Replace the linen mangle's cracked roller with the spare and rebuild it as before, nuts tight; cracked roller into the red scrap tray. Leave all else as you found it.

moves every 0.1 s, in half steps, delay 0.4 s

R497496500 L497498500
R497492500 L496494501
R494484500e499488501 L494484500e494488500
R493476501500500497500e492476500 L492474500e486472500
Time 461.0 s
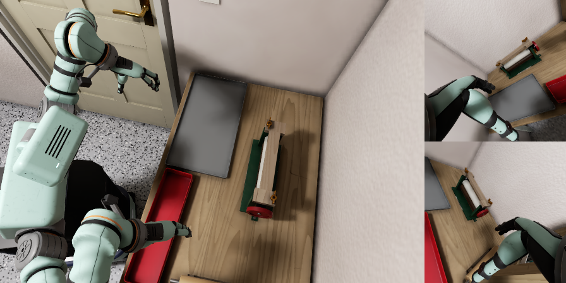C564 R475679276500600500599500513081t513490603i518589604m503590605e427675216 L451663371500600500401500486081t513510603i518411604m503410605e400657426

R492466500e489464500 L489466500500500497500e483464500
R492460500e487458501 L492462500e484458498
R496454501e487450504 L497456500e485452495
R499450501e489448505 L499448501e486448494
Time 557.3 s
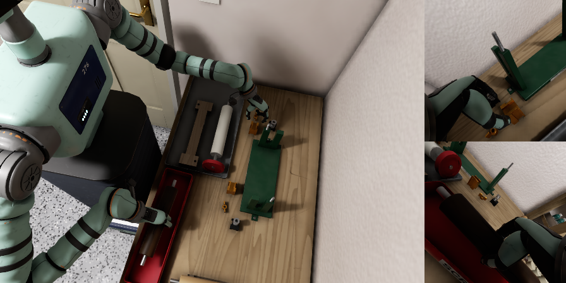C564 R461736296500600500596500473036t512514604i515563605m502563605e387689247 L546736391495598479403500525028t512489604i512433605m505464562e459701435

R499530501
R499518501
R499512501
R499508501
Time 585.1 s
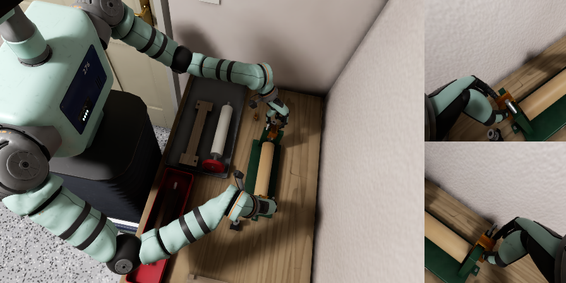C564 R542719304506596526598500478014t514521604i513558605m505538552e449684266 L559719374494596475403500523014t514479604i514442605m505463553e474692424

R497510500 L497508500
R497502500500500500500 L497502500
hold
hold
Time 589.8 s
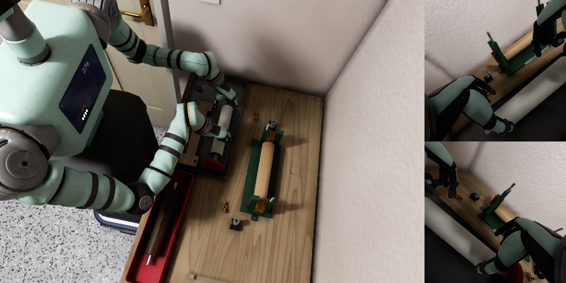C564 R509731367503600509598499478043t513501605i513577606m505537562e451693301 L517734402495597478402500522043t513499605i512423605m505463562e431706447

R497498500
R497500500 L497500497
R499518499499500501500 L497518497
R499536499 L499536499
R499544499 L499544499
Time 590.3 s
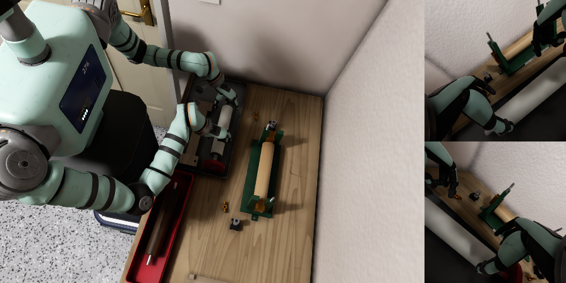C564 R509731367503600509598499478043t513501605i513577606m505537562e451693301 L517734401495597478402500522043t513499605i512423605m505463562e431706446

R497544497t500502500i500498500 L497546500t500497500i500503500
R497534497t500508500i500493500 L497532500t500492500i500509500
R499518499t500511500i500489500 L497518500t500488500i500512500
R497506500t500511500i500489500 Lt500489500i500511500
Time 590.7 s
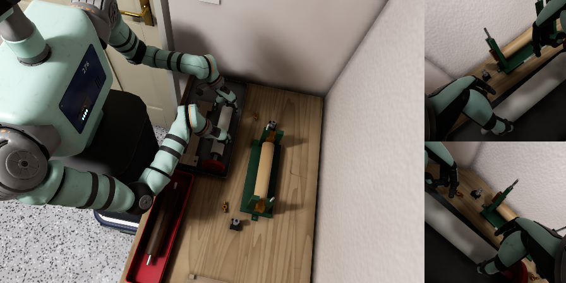C564 R509737367502600508598500478043t513501605i513577606m505537562e450693302 L517740401495597478402500522043t513499605i512423605m505463562e430706445

Rt500500499i499500500e506496497 L499500499t500501500i500501500
Rt500506499i500492499m500500499 Lt500495500i501510499m499500500
Rt501521496i502476495m500500498 Lt502479496i503525494m500500498
Rt503536489i505463487m500500497 Lt503463488i505538486m500500497
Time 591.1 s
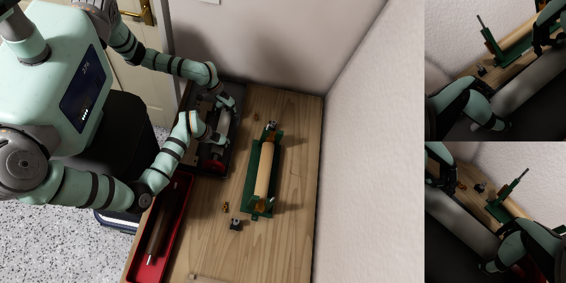C564 R510744367502600508598500478030t513510605i513569606m505537562e450694302 L517747401495597478402501522030t513490605i512432605m505463561e429707445

Rt504537487i506462485 L496498498t503463487i505538485
R497498497t505541483i507459481m500500497 Lt504459483i506541481m500500497
R497498497
Rm500500497 Li506542481m500500497
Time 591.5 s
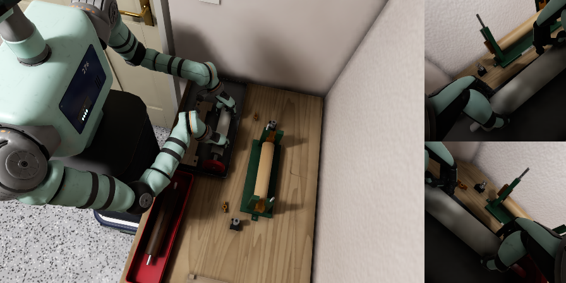C564 R510744367502600508598500478025t513514604i512565605m505537560e451693302 L517747401496597478402501522025t513487605i513435605m505463560e429707445

Ri507458481
R499494499 L499494499
R499478499t504540483m500500498 L499478499m500499498
R500458494 L500456494
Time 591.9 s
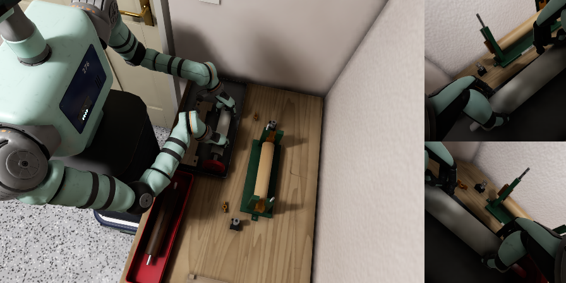C564 R509744367502600508598500478024t513515604i512565605m505537557e451693302 L517747401495597478402500522024t513485605i513435605m505463556e429707445

R510432482 L509432483
R521416469503500500500e518484475 L521414469503500500500
R531408457e522478468 L532410456
R538412447501500499500e522476465 L541416447503500500500
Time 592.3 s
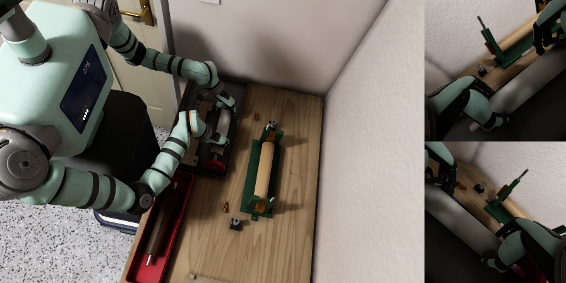C564 R510742367501600508598500478024t513515604i512565605m505537554e451694302 L517744401495597478402500522024t513486605i512435605m505463554e429707445

R544422442503502497500e522474465 L545422443504500499500
R545430440e521472464 L544426442
R545432438501500499500e522468462 L544428439501500499500
R545434438503500497500e522468462 L547432436503500497500
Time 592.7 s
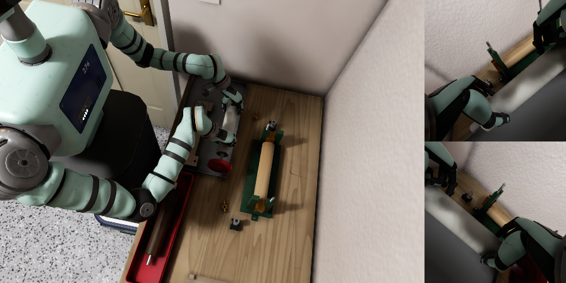C564 R517723358502600510598500478024t513515604i512565605m505537554e455690294 L525725392495598479402500522024t512486605i512435605m505462553e443706440

R548438435e521466464 L548436435
R551444432503500500500e521462464 L551440432503500497500
R553452428504500499500e518462464 L554448429504500499500
R553464428e514466468 L553462428e564448451
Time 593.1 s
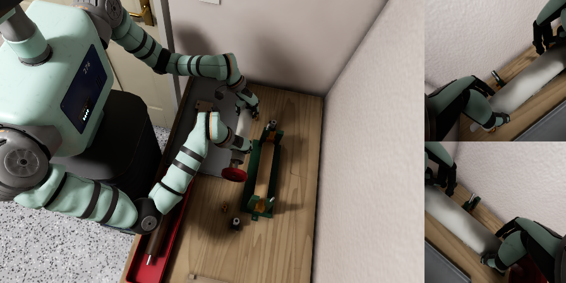C564 R528709344503599512598500478024t512515604i512565605m505537554e459683286 L536711379496598482402500522024t512486605i512435605m505462553e460701429

R545486438501502499500e508474476 L545486438e552452473
R534512451e502488484 L535512453500500497500e532466481
R519534474500500497500e494504494 L519536476
R503548492e490514501 L504550493
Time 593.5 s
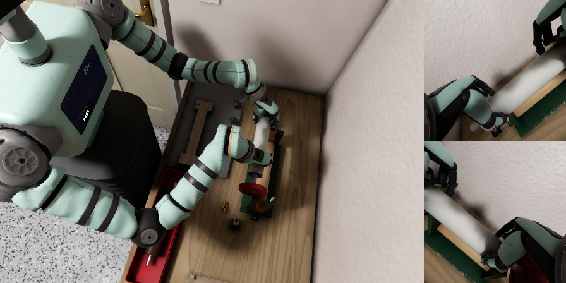C564 R539701331503599514598501478024t512515604i512565605m505537554e462677280 L547701365496599484402499522024t512486605i512435605m505462553e472694419

R497546500e491516505 L499550501
R494534503e494512506 L496538504
R496516501e498506504 L494518503500500500500
Re500500503
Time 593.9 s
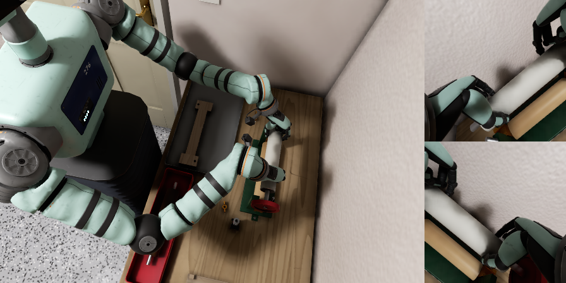C564 R547708322503599515597501478024t512515604i512565605m505537554e462676277 L555708356496599485402500522024t512486605i512435605m505462553e479688414

hold
hold
R493506501 L496508501
R493520501500502500500 L497522503501502499500
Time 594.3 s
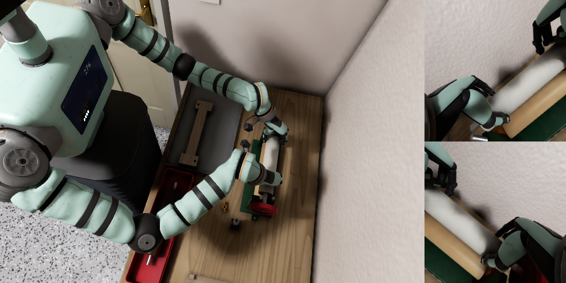C564 R547714322503599515597500477024t512515604i512565605m505537554e461678277 L555714356496599485403500522024t512486605i512435605m505462553e478689415

R496534501 L497534503
R496540501 L496542501500500500500
R496534498 L496536501
R496524498 L496526501
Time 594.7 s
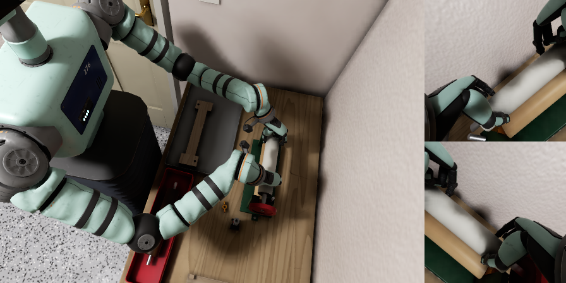C564 R546716322503599515597500477024t512515604i512565605m505537554e461678277 L554717356497599485403500523024t512486605i512435605m505462553e477690415

R496514501 L496516501
R496506501 L496508501
R497500500 L496502501
hold
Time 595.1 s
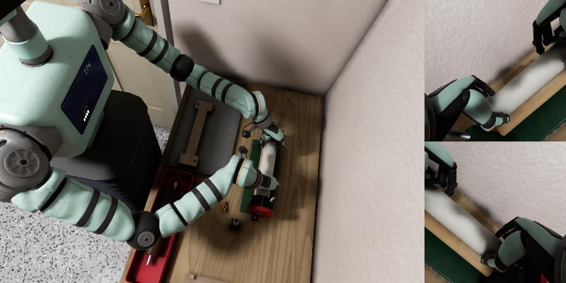C564 R546727322503599515597501477024t512515604i512565605m505537554e459681280 L554727356496599485403500523024t512486605i512435605m505462553e475692415

R497496500
hold
R497504500t503532490i505467489m500501499 L499502501t503469490i505533489
R497502500t501511498i502488498m500500499 L497500500t501489498i501512498
